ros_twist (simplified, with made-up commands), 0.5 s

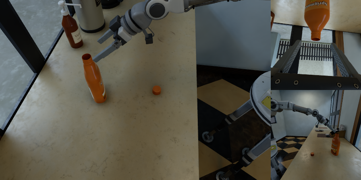R 507 633 285, 46 60 -65, -78 63 3, 80. Camera 47 794 718, 48 -31 -82, -58 -81 -3

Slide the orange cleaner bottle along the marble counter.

twist: {linear: {x: 0.003, y: 0.006, z: -0.003}, angular: {x: 0.01, y: -0.05, z: 0.04}}
gripper: {position: 0.080}
